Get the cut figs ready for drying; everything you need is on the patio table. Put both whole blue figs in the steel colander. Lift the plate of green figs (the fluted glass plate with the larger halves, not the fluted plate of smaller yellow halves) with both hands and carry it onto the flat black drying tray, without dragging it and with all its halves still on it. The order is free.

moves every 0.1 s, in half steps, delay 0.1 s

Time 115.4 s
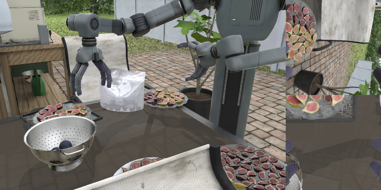C521 R443583495498600496571504571127t522426676i522573676m478573676r478427676e492529590 L551567534449542575476409535145t522582676i522418676m478418676r478582676e690526473

R519446544494488501500t500505500i500496500m500496500r500504500e503490561
R521450545494488501500t500501501i500489501m500489501r500511501
R521450545494488501500t500498500i500499500m500499500r500502500
R523450547496486502500t500501500i500495500m500496500r500505500
R528448559494484501500t500500499i500503499m500503499r500497499
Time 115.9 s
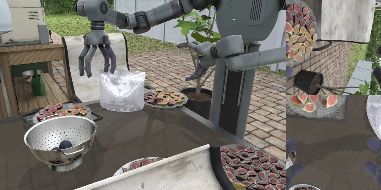C521 R448568507496599489562511578117t522429677i522566677m478566677r478434677e493527607 L551567534449542575476409535145t522582676i522418676m478418676r478582676e690526473

R532448574492482501500t500504500i500494500m500494500r500505500
R536456589490480503500t500501500i500503500m500503500r500497500
R541466597489478505500t500501500r500497500
R543480603489476505500
R543490603490476503500e586558560
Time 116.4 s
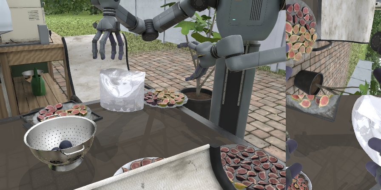C521 R458557528494597478545523586116t522432677i522567676m478567677r478433676e506539623 L551567534449542575476409535145t522582676i522418676m478418676r478582676e690526473

R545498604490476503500
R545502602490476503500e596536563
R545504604490476503500e597504583
R545504604488476503500e601474600
R545502604487476505500e607476584
